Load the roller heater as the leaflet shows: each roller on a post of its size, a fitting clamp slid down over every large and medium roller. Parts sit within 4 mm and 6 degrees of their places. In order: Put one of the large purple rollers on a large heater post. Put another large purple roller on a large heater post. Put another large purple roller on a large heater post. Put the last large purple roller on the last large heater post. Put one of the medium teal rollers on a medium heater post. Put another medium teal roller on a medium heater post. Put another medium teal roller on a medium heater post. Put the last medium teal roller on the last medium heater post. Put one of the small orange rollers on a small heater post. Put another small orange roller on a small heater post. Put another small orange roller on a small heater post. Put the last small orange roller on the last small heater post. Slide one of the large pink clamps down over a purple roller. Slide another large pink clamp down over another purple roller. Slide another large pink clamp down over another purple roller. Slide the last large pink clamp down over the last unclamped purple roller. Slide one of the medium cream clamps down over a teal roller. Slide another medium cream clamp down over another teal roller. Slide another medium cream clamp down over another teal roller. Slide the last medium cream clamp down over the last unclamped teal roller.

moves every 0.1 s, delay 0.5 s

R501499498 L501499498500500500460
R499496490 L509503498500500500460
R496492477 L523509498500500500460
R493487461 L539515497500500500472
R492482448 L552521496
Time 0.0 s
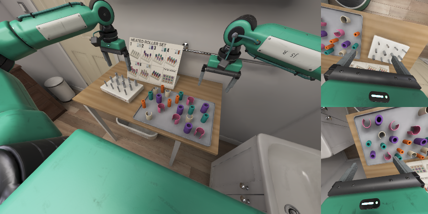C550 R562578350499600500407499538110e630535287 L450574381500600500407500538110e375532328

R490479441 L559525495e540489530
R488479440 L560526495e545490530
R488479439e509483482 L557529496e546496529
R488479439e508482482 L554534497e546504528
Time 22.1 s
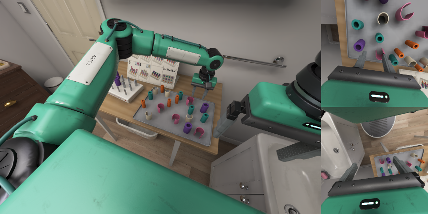C550 R547553274499600500407499538110e638511264 L559609363499600500407499537048e469532358

hold
hold
hold
hold
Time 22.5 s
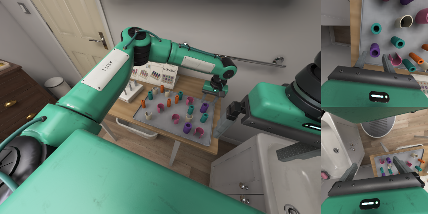C550 R547553274499600500407499538110e638511264 L571617358499600500407499538048e481537355

L497500500
hold
hold
L498499500
hold
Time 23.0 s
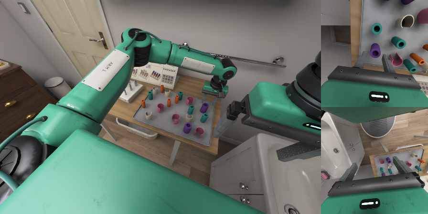C550 R547553274499600500407499538110e638511264 L571617358500600500407500538048e481538355

hold
L499504500
L499511501
L498517501
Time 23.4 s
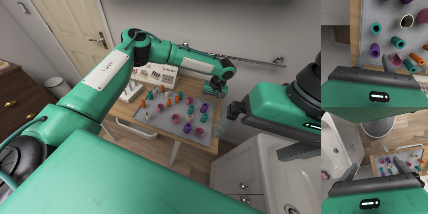C550 R547553274499600500407499538110e639511264 L571617358500600500407500538048e481538355

L498519500
L499517500
L499513500e505506499
L499508500e503503499
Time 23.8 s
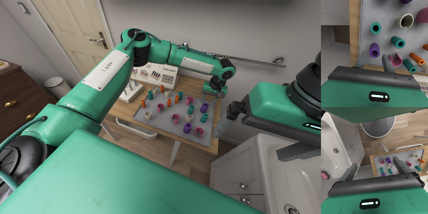C550 R547553274499600500407499538110e639511264 L570618359500600500407500538048e481539355

L499502499
hold
hold
L499499500500500500485
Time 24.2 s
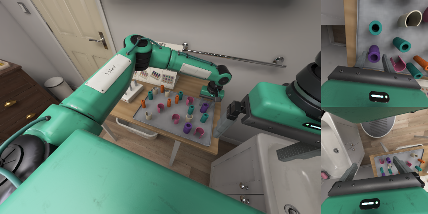C550 R547553274499600500407499538110e639511264 L570625359500600500407500538048e481543356

hold
L499499499
hold
hold
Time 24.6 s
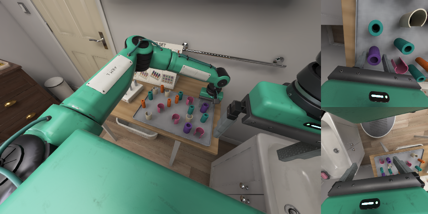C550 R547553274499600500407499538110e638511264 L570628359500600500407500538048e482543355

L499490499500500500495
L499478499
L499464499
L498454499e495477498
L490450503e487472499
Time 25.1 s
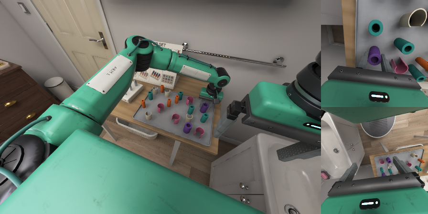C550 R547553274499600500407499538110e638511264 L570627359500600500407500538037e482543355

L477453507
L462466512
L449480517
L442491520e446494508
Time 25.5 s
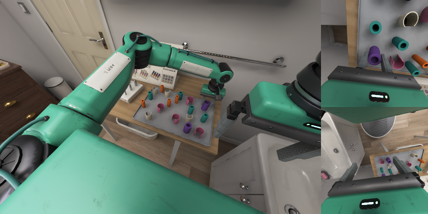C550 R547553274499600500407499538110e638511264 L570619359500600500407500538037e480539355

L440495521e445496505
L440497520e447500503
L441498520e446502500
L441497520e448502497
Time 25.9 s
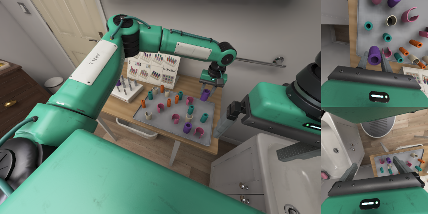C550 R547553274499600500407499538110e638511264 L559600363500600501407500538037e464528358

L441498520e449503494
L441498520e450504491
L441498520e452506489
L441497520e454507487
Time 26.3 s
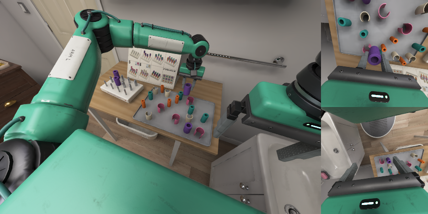C550 R547553274499600500407499538110e639511264 L537598371500600500407500538037e446527359

L441497520e456507485
L442497520e459508484
L442497520e462508483
L442497520e465508482
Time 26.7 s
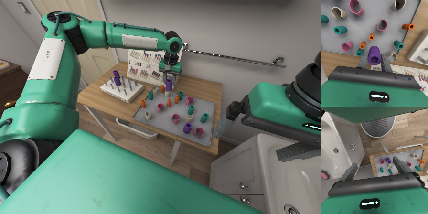C550 R547553274499600500407499538110e639511264 L509598381500600500407500538037e417528354

L442497520e469507482
L442497520
L442497519
L444500519
